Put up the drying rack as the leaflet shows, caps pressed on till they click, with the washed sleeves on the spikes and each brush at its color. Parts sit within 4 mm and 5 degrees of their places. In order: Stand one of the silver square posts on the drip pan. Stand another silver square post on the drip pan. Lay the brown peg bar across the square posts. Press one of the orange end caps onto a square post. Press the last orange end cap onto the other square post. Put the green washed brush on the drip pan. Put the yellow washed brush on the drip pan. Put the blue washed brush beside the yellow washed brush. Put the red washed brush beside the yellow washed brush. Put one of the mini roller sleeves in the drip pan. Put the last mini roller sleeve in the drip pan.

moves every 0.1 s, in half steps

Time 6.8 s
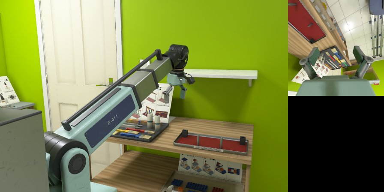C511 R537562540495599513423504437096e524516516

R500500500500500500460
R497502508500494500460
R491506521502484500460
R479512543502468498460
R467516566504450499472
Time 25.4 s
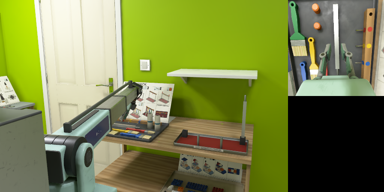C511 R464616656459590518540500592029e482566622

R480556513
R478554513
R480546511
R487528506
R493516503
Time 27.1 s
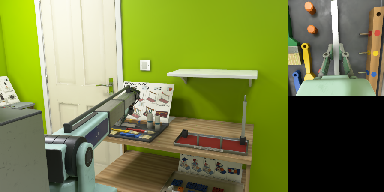C511 R460623658460590518541500591015e478573624

R524404480491498478500
R547400461487498469500
R566412442482500461500
R585434427481500456500
R596452419479500454500
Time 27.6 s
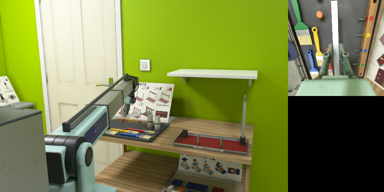C511 R470607649481598509540500591015e476555621

R603462414479500452500
R608468410479500452500
R608468410480500450500
R608470412478500450500
R609470417478500450500
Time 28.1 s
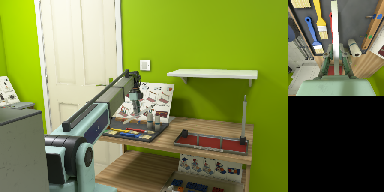C511 R491600632513599495540499592015e478548611

R612468421478500452500
R615468428478500452500
R619466432478500452500
R623466441478498450500
R626466446480498450500
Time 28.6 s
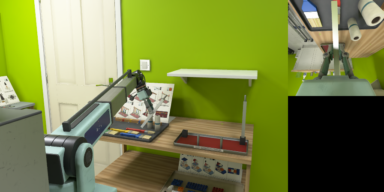C511 R513594619543588481540500592015e482547605

R629466452480498450500
R630464459480500450500
R632464461478500450500
R631464465478500452500
R629466466478500452500
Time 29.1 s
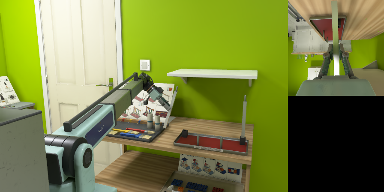C511 R538587610568567470540500592015e491551603

R623468467479500454500
R604474472484498461500
R580484479487498469500
R553502486491498480500
R530518493
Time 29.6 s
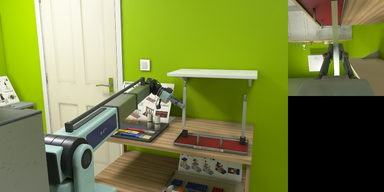C511 R556584606581547465539500592015e501558602

R512520498
hold
hold
hold
hold
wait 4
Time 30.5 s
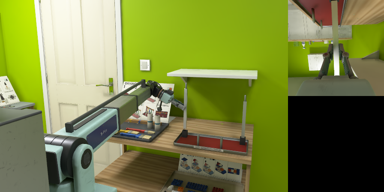C511 R557586605582546465539500592015e502561602

R498504500500500498500
R496508499
R496514499
R498518500
R498520500
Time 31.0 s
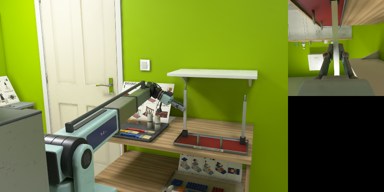C511 R556588605582545465539500592015e502563602

R500522500
R500528500
R500534500
R500540500500502500500
R500540500
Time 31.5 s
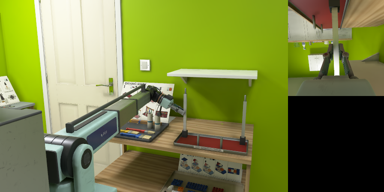C511 R556594605582545465540500592015e502568602

R500534500
R500526500
R500516500
R500512500
hold
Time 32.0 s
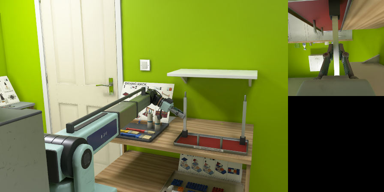C511 R556599605582545464540500592015e502573602

hold
hold
R500502500500500500514
R500500500
hold
hold
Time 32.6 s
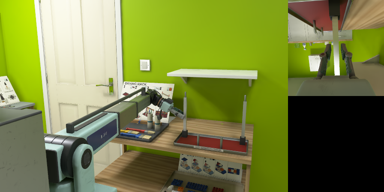C511 R556599605582545464540499592030e502573602

hold
hold
hold
hold
hold
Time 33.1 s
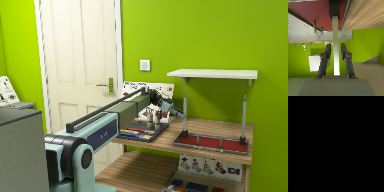C511 R556599605582545464540499592029e502573602

hold
hold
R487492506
R472484512
R450474520
R437468526
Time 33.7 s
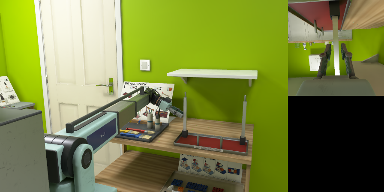C511 R553597607582545465540499592029e499572603

R441468525
R450472520
R469482513
hold
hold
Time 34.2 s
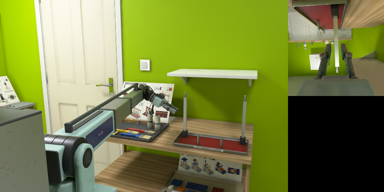C511 R544592610582545465540499592029e491567607

hold
R498500500
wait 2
B500506500
B500517500
B500531500
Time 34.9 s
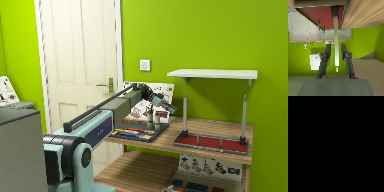C511 R542592611582545464540499592029e488567608

B500542499
B500552499
B500559499
B500564499
B500567499
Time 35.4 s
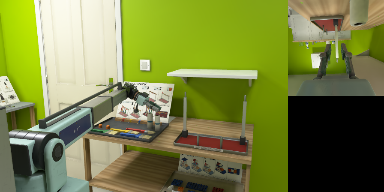C511 R517592622582545464540499592029e464567619

B500567499
B500564500
B500559500
B500552499
B500543499
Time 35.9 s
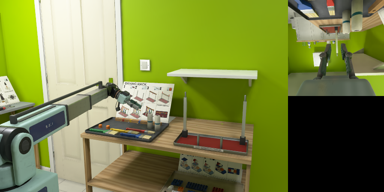C511 R487592635582545464541499591029e434567632

B500532500
B500520500
hold
hold
R502502502500500502507 B500500500
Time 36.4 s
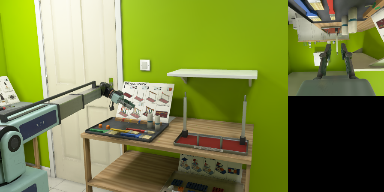C511 R479592639582545464541499591029e426567636

R499508516503500507500
R498518534506500513500
R502534561510500524500
R502546585515500533500
R501556606518500541500
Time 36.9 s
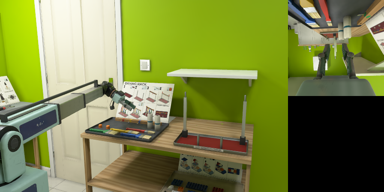C511 R479596647577555466541500591036e429566642

R501562616521500546500
R500564622521500548500
R500564622522500550500
R501562618521498548500
R500556609519498544500
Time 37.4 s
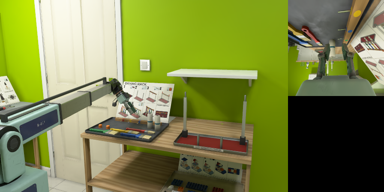C511 R479608669555579475541500591036e440564660

R502548587517498535500
R502538561512500526500
R503526533
R501514516
hold
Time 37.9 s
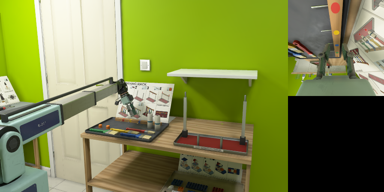C511 R480615681541589481541500591036e448566668

hold
hold
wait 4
R505508497
R511518492
R518530489
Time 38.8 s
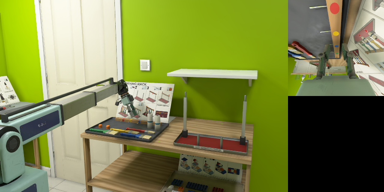C511 R481617681541589482540500591036e449567668

R522536487
R520534489
R516530488
R508518487
R501510484
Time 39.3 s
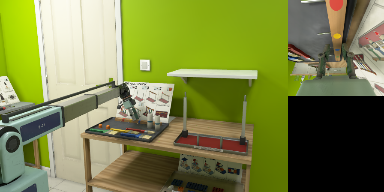C511 R484623679541589482540500591036e452572666

R498506488
R497506491
R500510498
R500514498
R500518500
